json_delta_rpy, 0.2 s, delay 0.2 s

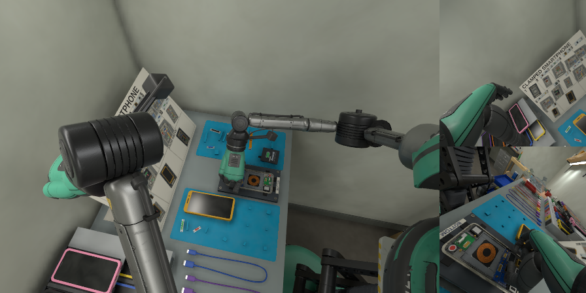R 453 -217 866, 0 0 -100, -18 98 0, 9, tips 18 30 107, 18 62 108, 7 45 64, -10 42 57, -21 41 52. L 603 40 1253, 0 0 -100, -100 0 0, 96, tips 15 12 123, 21 -106 124, 4 -106 125, -13 -107 122, -28 -104 102. Base. Camera 377 127 1617, 20 -51 -84, -94 -35 -1

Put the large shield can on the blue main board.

{"right": {"position": {"x": 0.4, "y": 0.5, "z": -0.3}, "grip": 0.12, "thumb": {"thumb_x": 0.0, "thumb_y": -1.5, "thumb_z": 0.1}, "index": {"index_x": 0.1, "index_y": 1.5, "index_z": 0.0}}}
